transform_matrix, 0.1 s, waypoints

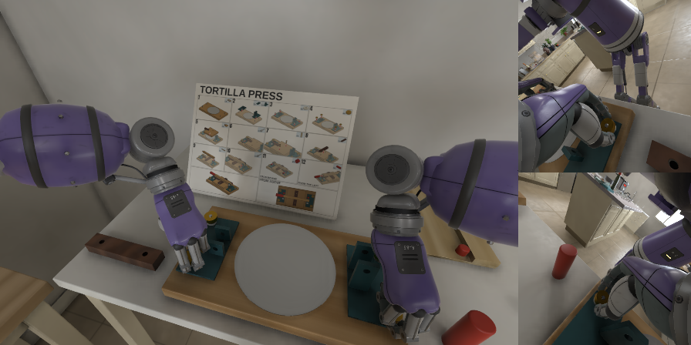R 392 -138 56, 0 0 -100, -97 -24 0, 24, tips 15 26 125, 24 65 126, 7 64 127, -10 40 66. L 397 220 57, 0 0 -100, 63 78 0, 24, tips 15 -25 125, 24 -64 126, 6 -64 126, -10 -40 66. Base. Camera 178 22 447, 78 20 -59, 25 -97 0
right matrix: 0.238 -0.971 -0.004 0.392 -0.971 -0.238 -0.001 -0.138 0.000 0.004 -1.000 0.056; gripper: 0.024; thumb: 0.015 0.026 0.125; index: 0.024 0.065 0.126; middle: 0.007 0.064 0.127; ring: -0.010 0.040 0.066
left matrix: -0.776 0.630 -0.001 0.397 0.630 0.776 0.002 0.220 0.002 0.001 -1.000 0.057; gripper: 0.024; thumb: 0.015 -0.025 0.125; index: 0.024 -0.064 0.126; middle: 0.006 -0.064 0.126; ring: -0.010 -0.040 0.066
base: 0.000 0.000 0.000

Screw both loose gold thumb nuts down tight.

right matrix: 0.246 -0.969 -0.004 0.392 -0.969 -0.246 -0.001 -0.138 0.000 0.004 -1.000 0.056; gripper: 0.009; thumb: 0.016 0.037 0.122; index: 0.023 0.059 0.124; middle: 0.006 0.058 0.123; ring: -0.010 0.040 0.065
left matrix: -0.777 0.630 -0.001 0.397 0.630 0.777 0.003 0.221 0.003 0.001 -1.000 0.057; gripper: 0.021; thumb: 0.015 -0.029 0.124; index: 0.024 -0.063 0.125; middle: 0.006 -0.059 0.126
base: 0.000 0.001 0.000
